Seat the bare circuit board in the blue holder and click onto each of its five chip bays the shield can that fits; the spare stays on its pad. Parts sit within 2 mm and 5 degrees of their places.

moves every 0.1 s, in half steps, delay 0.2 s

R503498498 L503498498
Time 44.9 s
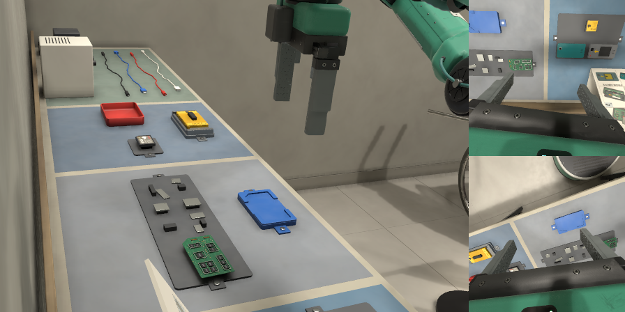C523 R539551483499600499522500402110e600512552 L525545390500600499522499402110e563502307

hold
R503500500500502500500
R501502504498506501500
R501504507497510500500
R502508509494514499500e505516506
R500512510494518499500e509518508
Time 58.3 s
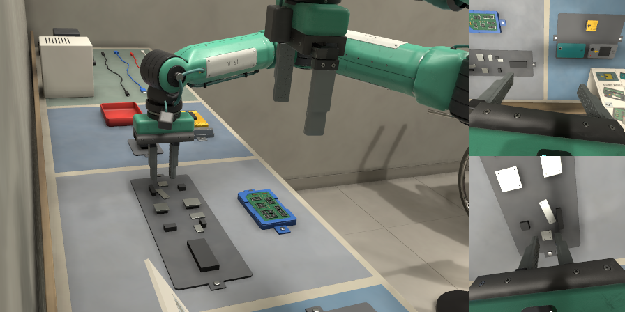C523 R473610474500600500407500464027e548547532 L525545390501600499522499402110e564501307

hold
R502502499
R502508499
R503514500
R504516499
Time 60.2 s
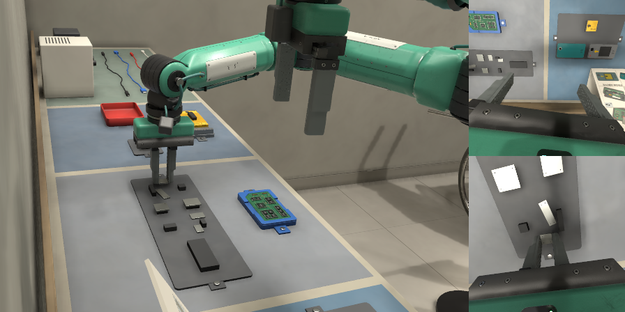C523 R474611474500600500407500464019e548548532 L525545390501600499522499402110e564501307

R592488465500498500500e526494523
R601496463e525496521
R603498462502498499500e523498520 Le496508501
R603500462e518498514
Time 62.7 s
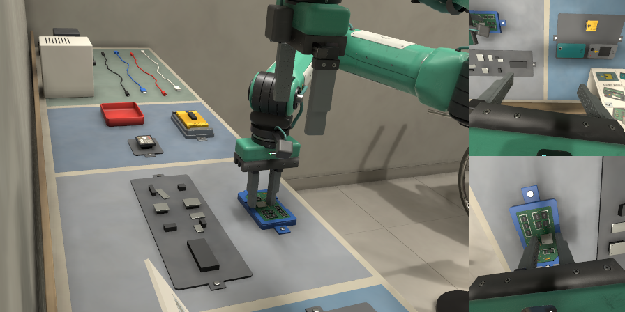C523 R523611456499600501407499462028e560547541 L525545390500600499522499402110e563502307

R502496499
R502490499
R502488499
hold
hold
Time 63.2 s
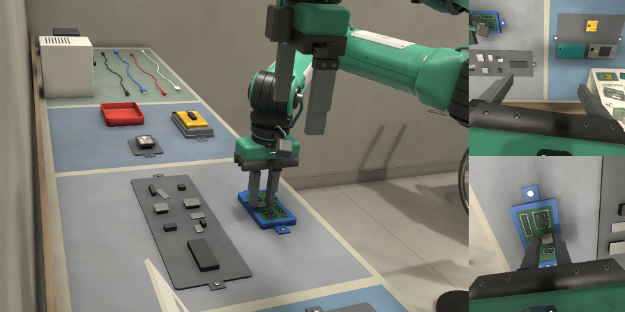C523 R523611456499600501407499462024e560547541 L525545390500600499522499402110e563502307

hold
R502498499500500500476
hold
hold
R503498498
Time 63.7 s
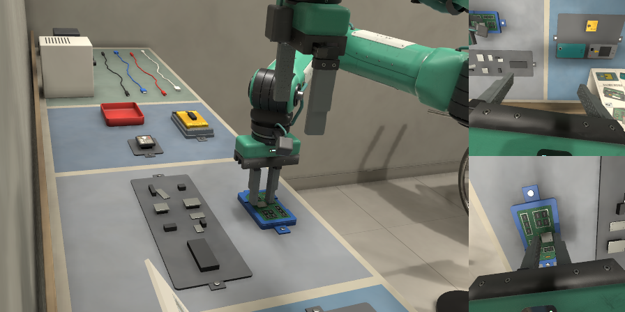C523 R523610456499600501407499462013e560547542 L525545390500600499522499402110e563502307

R503502498
R503506495
R503510495
R503512498
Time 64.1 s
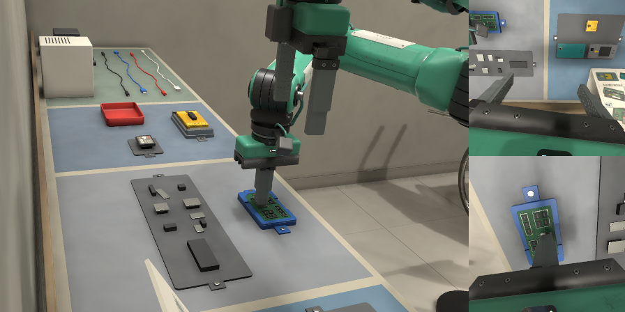C523 R523610456499600501407499462000e560547541 L525545390500600499522499402110e563502307

R503518500
R503524500
R503526500
hold
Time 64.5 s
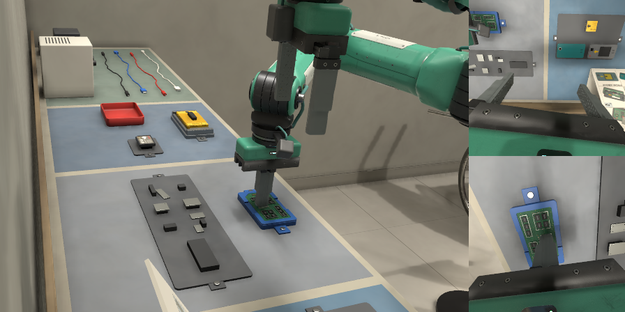C523 R523611455498600501407498462000e560548541 L525544390500600499522499402110e563502307

hold
R502506499
R498490497
R476478489
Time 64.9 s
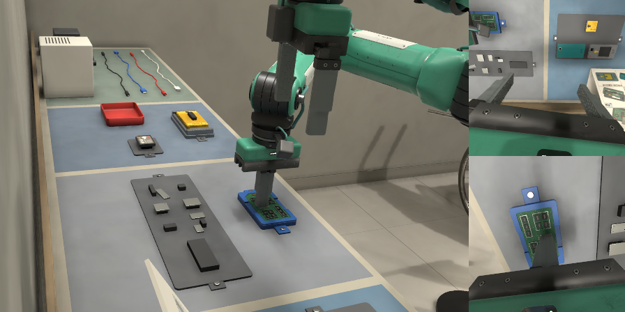C523 R523611456498600501407498462000e560548541 L525545390500600499522499402110e563503307

R451472480500500500500
R428478470e451484457
R411490466499498498534
R407500467
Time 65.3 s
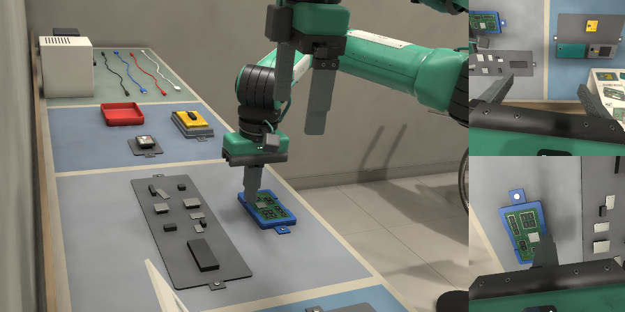C523 R515608453499600501407499462000e556547538 L525545390500600499522499402110e563502307

R414506469
R440510476
R468514485
R487510493
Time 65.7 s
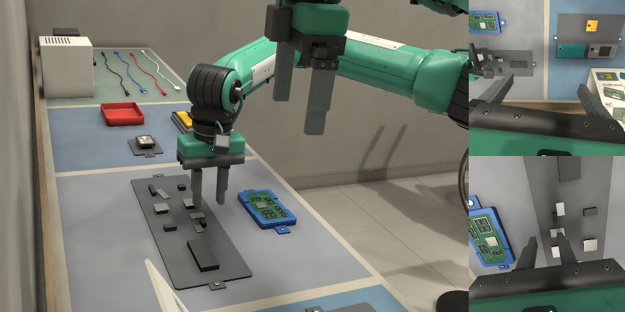C523 R496608446501600500408501461034e545546528 L525545390501600499522499402110e564503308

hold
R502498499
R503498500500500500500
R503500500e498492497 Le496494498
R503508500
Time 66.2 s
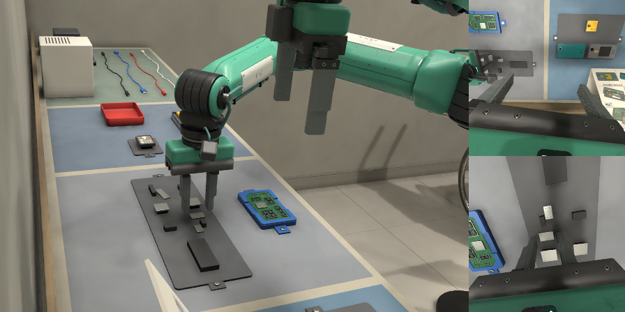C523 R493610445500600500408500461034e542547525 L525545390500600499522499402110e564503308

R503516500
R503518500
R502510499
hold
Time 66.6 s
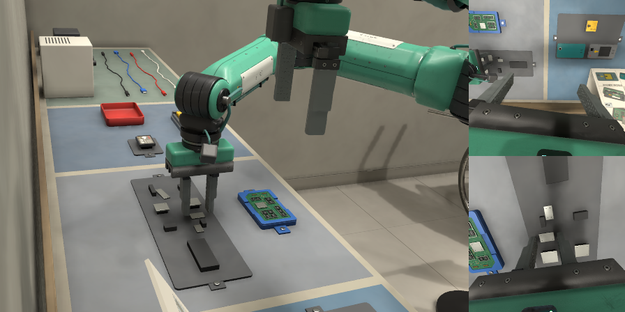C523 R493612445500600500408500461034e542546525 L525545390500600499522499402110e563502307

hold
hold
R503498500500500500488
hold
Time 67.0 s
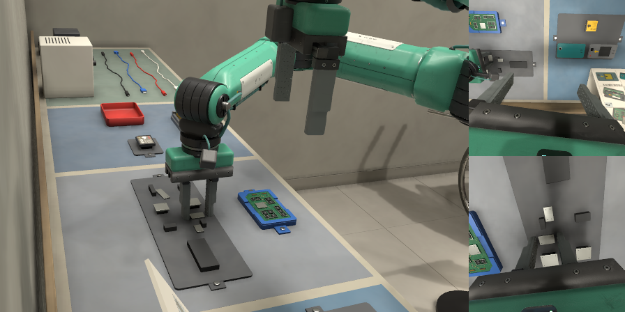C523 R493614445500600500408500461034e542547525 L525545390500600499522499402110e563502307

hold
hold
R502492499
R502480499
R507472499500492500500
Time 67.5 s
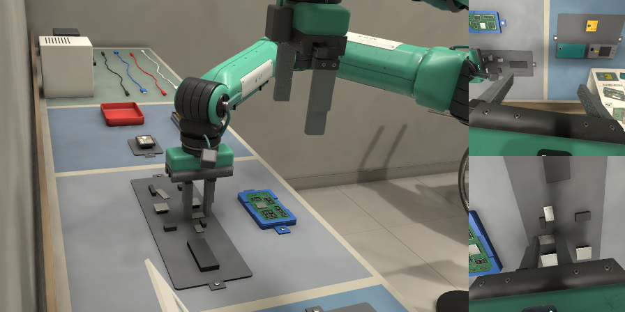C523 R493614445500600500408500461025e542547525 L525545390500600499522499402110e563502307

R515472503500476500500
R523478507500464500500
R529484510500462500500
R533490512500462500500
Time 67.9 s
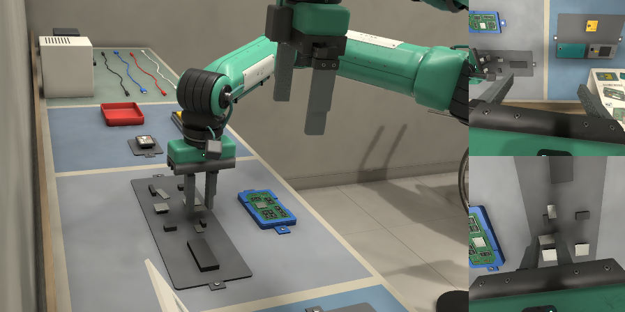C523 R495609446500600500411500454025e543545526 L525545390501600499522499402110e563502307

R534494514500462500500
R534496514500460500500
R534496514500460500500
R534498514500462500500e517494515
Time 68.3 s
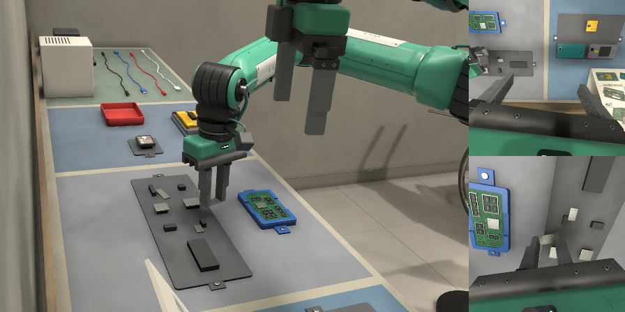C523 R501607448500600500428500431025e547545530 L525545390501600499522499402110e563502307

R533498512500462500500
R531496514500462500500
R534496514500462500500
R534498514500462500500
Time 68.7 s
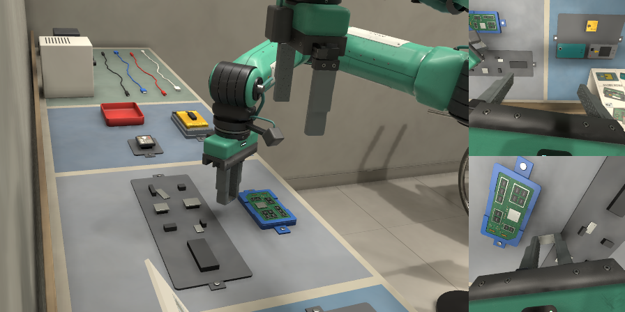C523 R507607452500600500451500413025e551545534 L525545390501600499522499402110e564502307

R533498512500462500500
R533498512500462500500
R534498514500462500500
R534498514501462502500
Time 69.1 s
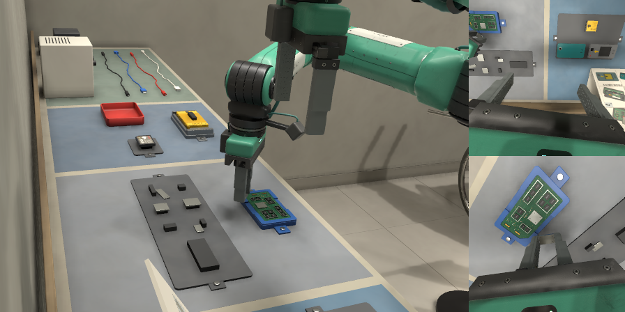C523 R514607455500600500477500403025e556546538 L525545390500600499522499402110e564502307

R534500514501462502500
R533502512502462499500e518496514
R533502512502462499500
R530506512500462500500
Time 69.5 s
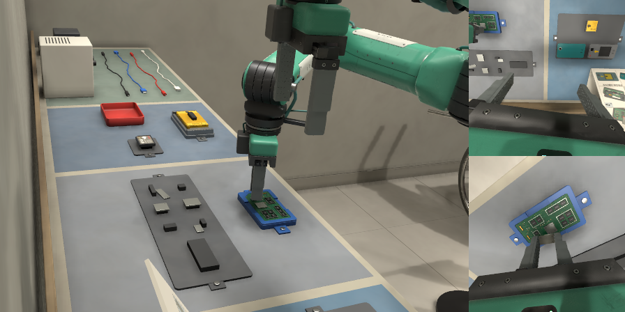C523 R521607458499600501506501400025e561546542 L525545390501600499522499402110e563502307

R526512510500464500500
R516512508500474500500
R508506501500488500500
hold
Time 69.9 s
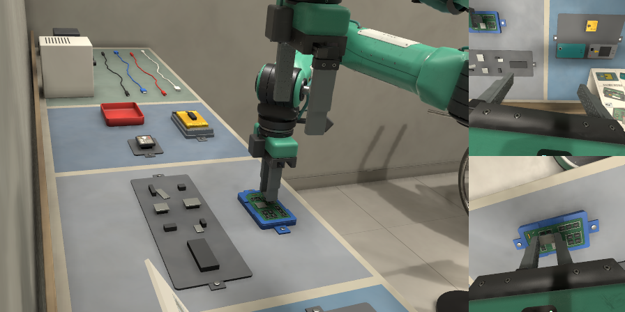C523 R527609461499600501533501406025e566547545 L525545390500600499522499402110e564502307

hold
hold
R500500500498500501500
R499502498
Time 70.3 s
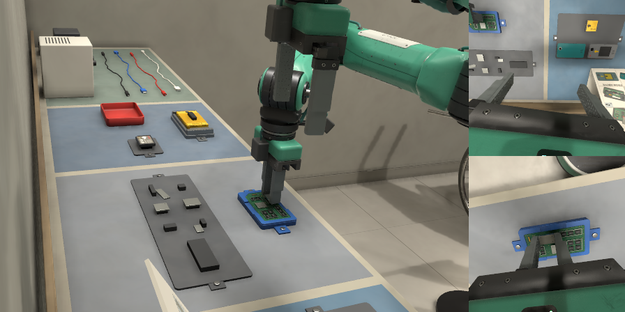C523 R527610461499600501538501408025e566547546 L525545390500600499522499402110e564502307

R500504497500500503500
hold
R502500499
hold
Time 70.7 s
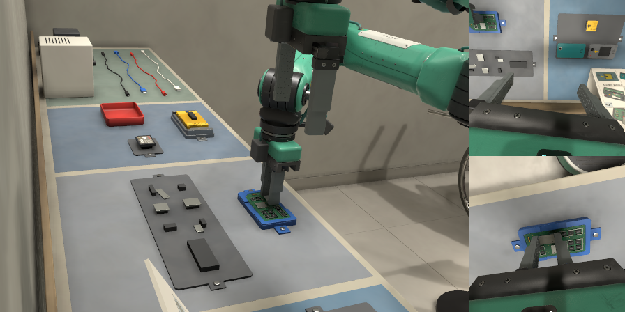C523 R527611461498600501538501408025e566547546 L525545390500600499522499402110e564502307

hold
R502498499500500500510
R502498499500500500505
hold
hold
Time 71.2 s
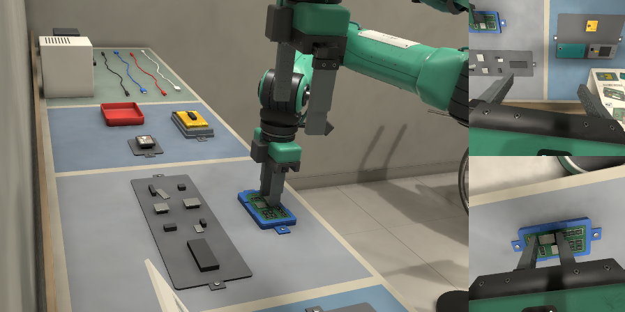C523 R527611461498600501538501408035e566547546 L525545390500600499522499402110e564502307

hold
R503494498
R503490498
hold
hold
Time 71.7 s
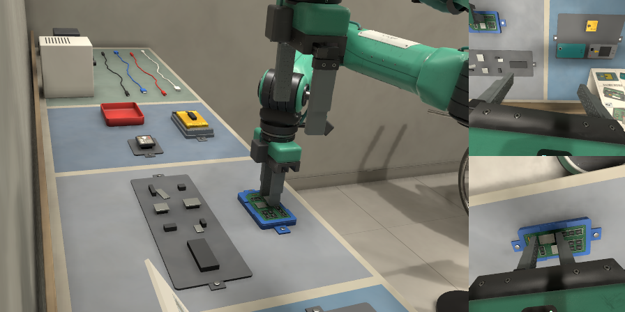C523 R527611461498600501538501408030e566547546 L525545390500600499522499402110e564502307

hold
R503498500500500500469
hold
R502498499
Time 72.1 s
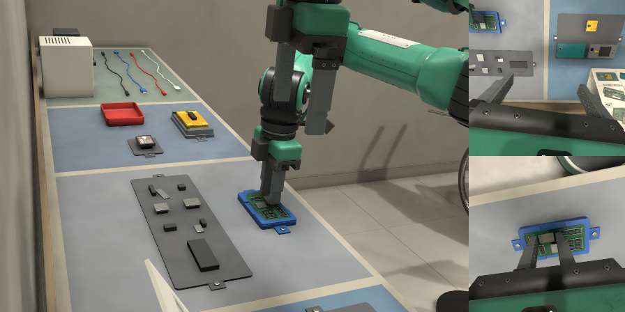C523 R527610461498600501538501408030e566547546 L525545390500600499522499402110e564502307

hold
R502500499
R502504499
R502508499
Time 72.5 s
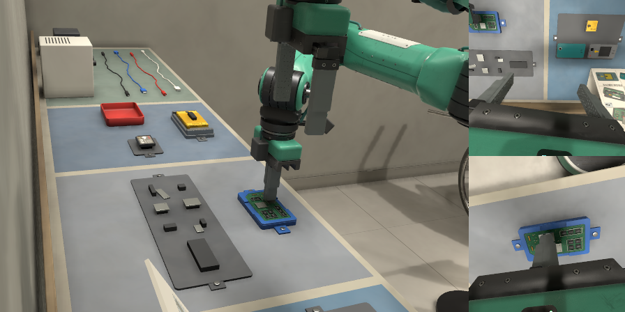C523 R527610461498600500538501408000e566547546 L525545390500600499522499402110e564502307

R503512498
R504518499
R504522499
R503526500
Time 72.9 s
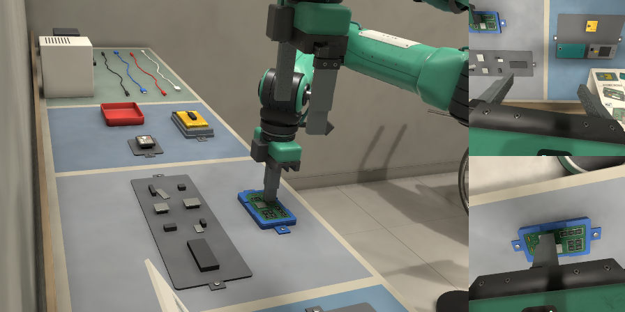C523 R527611461498600501538501408000e566547546 L525544390500600499522499402110e563502307

hold
hold
hold
R503506500
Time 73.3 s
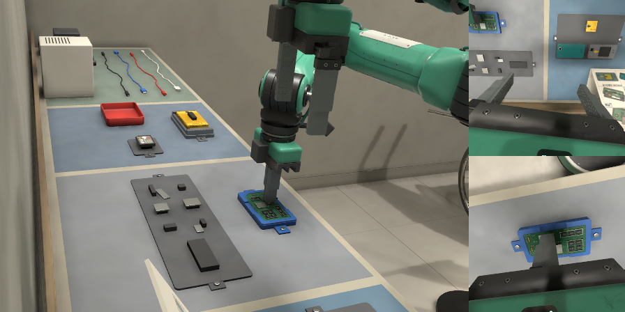C523 R527611461498600501538501408000e566548546 L525545390500600499522499402110e563502307

R499490498
R479478493
R456472489
R432478485
R415490483500502500534e449486461
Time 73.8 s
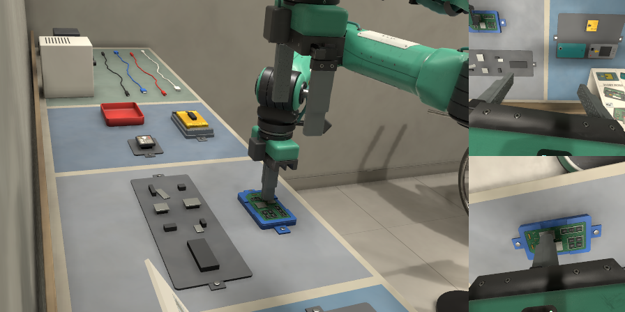C523 R525610461498600501538501408000e565547545 L524545390501600499522499402110e563502307

R407498482499502498500
R407498482
R415502483
R426504484
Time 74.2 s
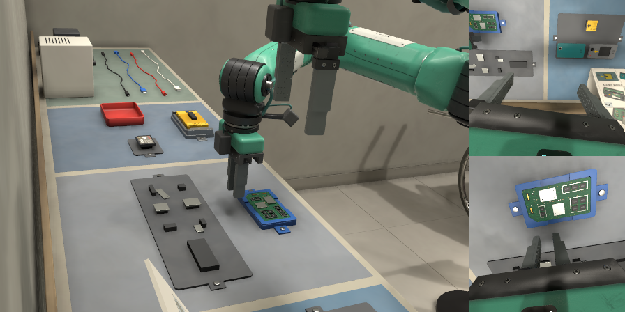C523 R507607458500600500537500407032e556545538 L525545390500600499522499402110e564502307

R447510488
R469514494500500500500
R488510497
R499502498
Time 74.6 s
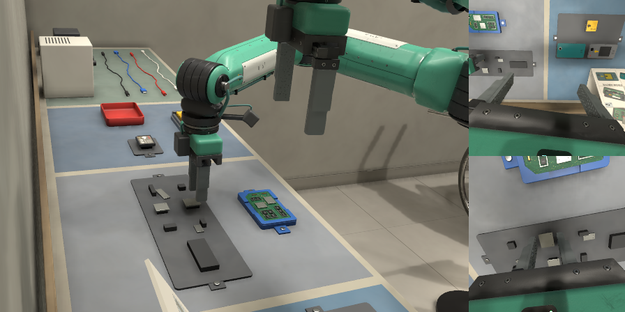C523 R492608455500600500538500407034e547546530 L525545390500600499522499402110e564502307

hold
hold
R503502498
R504508499
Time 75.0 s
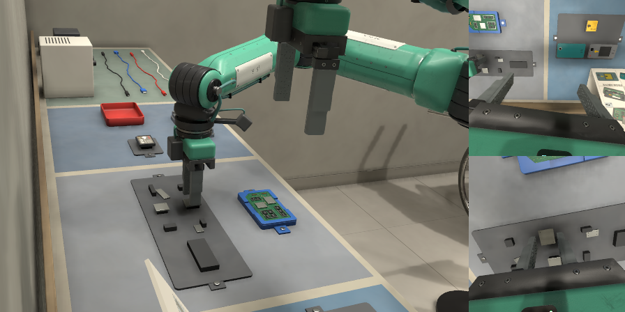C523 R490610454500600500538500407034e546546529 L525545390500600499522499402110e564502307

R504508499501498502500
R503506500
hold
R502500499
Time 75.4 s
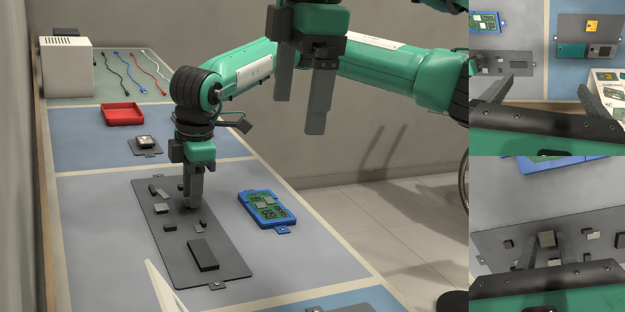C523 R490611454500600500538500408034e546547529 L525545390501600499522499402110e564502307

hold
hold
R502498499500500500488
hold
hold
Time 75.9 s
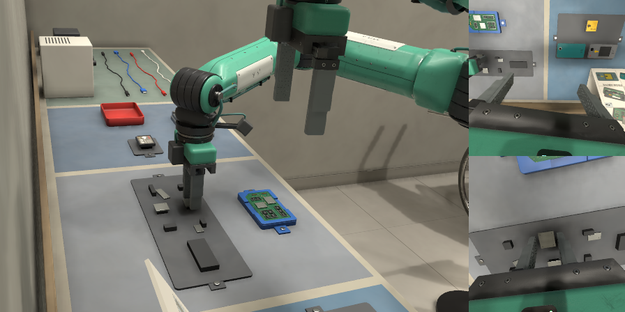C523 R490612454500600500538500408034e546547529 L525545390500600499522499402110e564502307

hold
R503494498
R503488498
R508482497500510500500
R516478498500524500500
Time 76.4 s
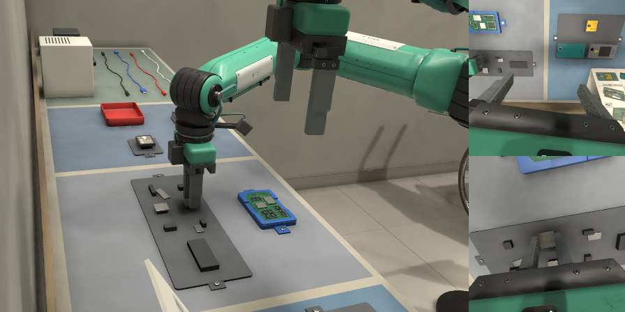C523 R490612454500600500538500408025e546547529 L525545390500600499522499402110e564502307

R525478496500534500500e505486503
R531484494500538500500e506490508
R535490493500540500500e508498507
R535494493500540500500
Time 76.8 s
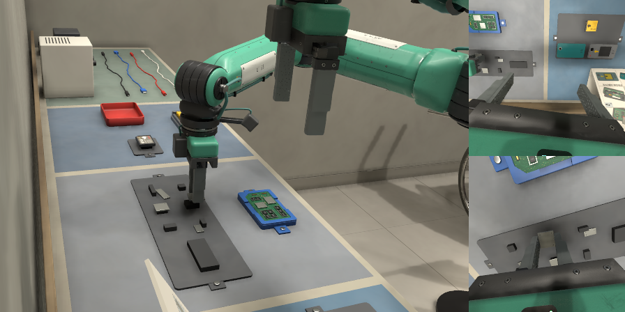C523 R493608454500600500524500403025e547545530 L525545390500600499522499402110e564503307

R536498494500538500500
R535494493500538500500
R537496491500538500500
R537496491500538500500
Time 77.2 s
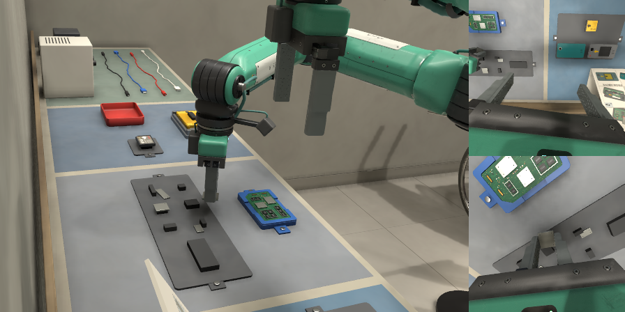C523 R499607453499600500495500400025e549545532 L525545390500600499522499402110e564503308

R535498493500540500500
R535498493502540499500
R535498493502538499500
R537498491500538500500
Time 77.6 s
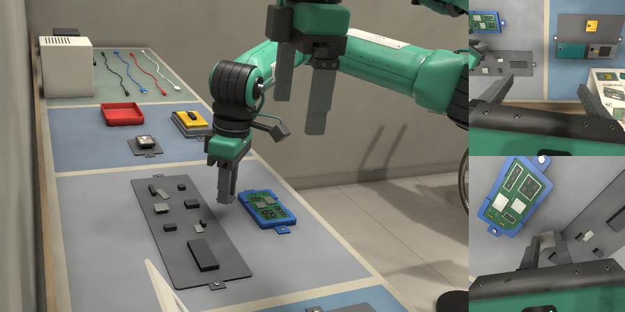C523 R507607451499600500467500406025e551545534 L525545390500600499522499402110e564503308

R536498494500538500500e506498508
R536498494500538500500e505496506
R536500494500538500500e503496500
R537502491500540500500
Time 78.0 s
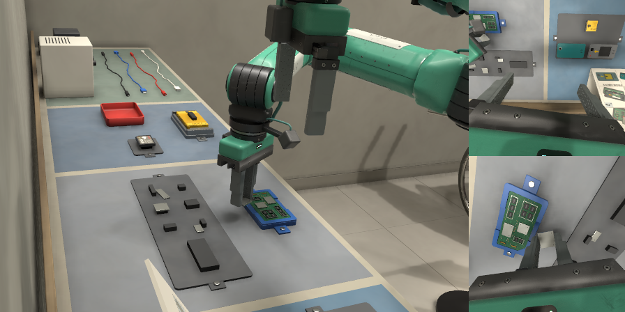C523 R514607450499600500441500419025e553545535 L525545390501600499522499402110e564503307

R535500493500540500500
R535500493500538500500
R533506494500536500500
R526514494500536500500
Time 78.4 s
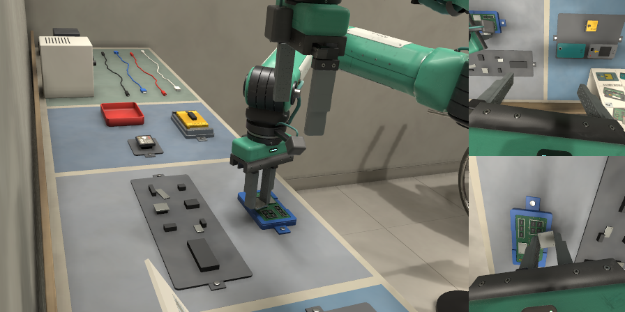C523 R521607449499600501420499439025e554545536 L525545390501600499522499402110e564503307

R518514496502526499500
R508506497500512500500
hold
hold
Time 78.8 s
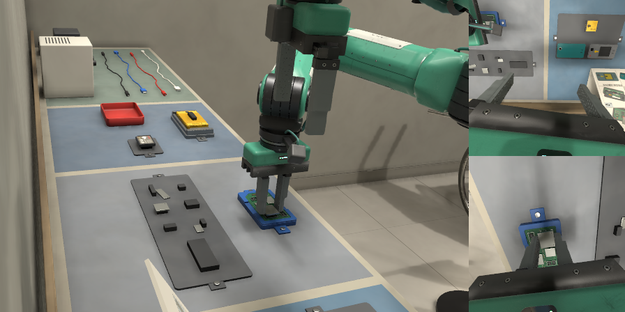C523 R526610448499600501408499461025e554546537 L525545390500600499522499402110e564503307

R503500500
R501502502503502500500
R500504500
R502504499
